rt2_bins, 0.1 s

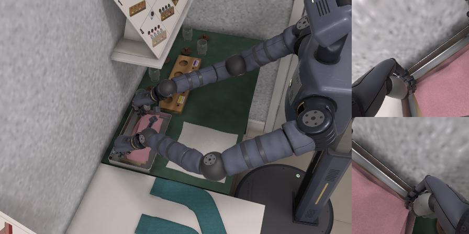R 729 -52 44, 14 -1 -99, 99 -3 14, 0, tips 15 38 124, 21 51 126, 4 55 125, -13 47 121, -28 49 109. L 747 155 43, 14 -2 -99, -98 14 -15, 0, tips 15 -37 124, 21 -50 125, 4 -52 124, -13 -47 122, -28 -90 109. Base. Camera 320 950 1372, 15 -60 -79, -98 -18 -5

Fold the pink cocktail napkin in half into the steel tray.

0 129 128 128 128 128 128 255 128 128 128 128 128 128 128 128 128 128 128 128 128 128 128 128 129 127 128 128 129 255 128 128 128 128 128 128 128 128 128 128 128 128 128 128 128 128 128 128
